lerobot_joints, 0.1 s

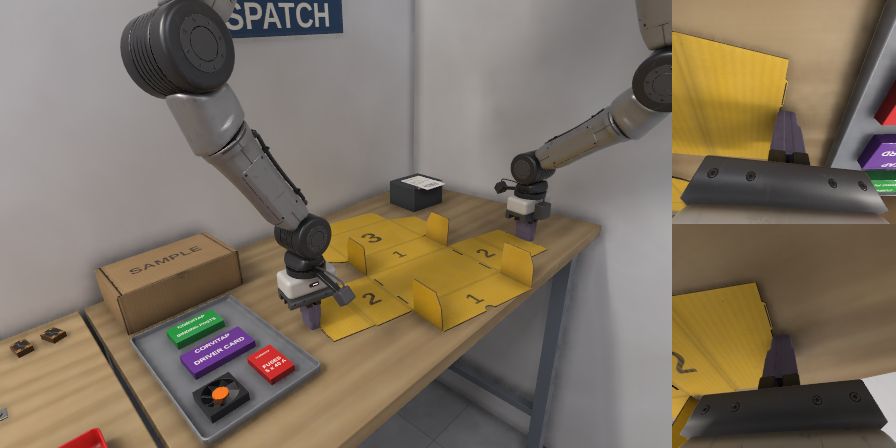R joints -3 26 -43 74 20 -55 -2, 260 -248 863, 1 0 -100, 60 -80 1, 0. L joints -48 16 -24 81 -14 -33 77, -98 224 862, 0 1 -100, -60 80 1, 0. Torso joints 734. Base. Camera -725 72 1321, 91 14 -39, 12 -99 -6
{"right_j1.pos": -2.7, "right_j2.pos": 26.3, "right_j3.pos": -43.3, "right_j4.pos": 74.0, "right_j5.pos": 20.3, "right_j6.pos": -55.0, "right_j7.pos": -2.1, "right_grip.pos": 0, "left_j1.pos": -47.7, "left_j2.pos": 15.8, "left_j3.pos": -23.8, "left_j4.pos": 81.1, "left_j5.pos": -14.4, "left_j6.pos": -33.0, "left_j7.pos": 76.6, "left_grip.pos": 0, "t1.pos": 733.8, "forward.pos": 0.0, "left.pos": 0.0, "turn_left.pos": 0.0}

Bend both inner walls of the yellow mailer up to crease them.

{"right_j1.pos": -3.1, "right_j2.pos": 26.5, "right_j3.pos": -43.3, "right_j4.pos": 75.1, "right_j5.pos": 20.4, "right_j6.pos": -55.6, "right_j7.pos": -1.8, "right_grip.pos": 0, "left_j1.pos": -47.9, "left_j2.pos": 15.8, "left_j3.pos": -23.8, "left_j4.pos": 82.0, "left_j5.pos": -14.4, "left_j6.pos": -33.3, "left_j7.pos": 76.5, "left_grip.pos": 0, "t1.pos": 733.8, "forward.pos": -0.2, "left.pos": 0.0, "turn_left.pos": 0.0}
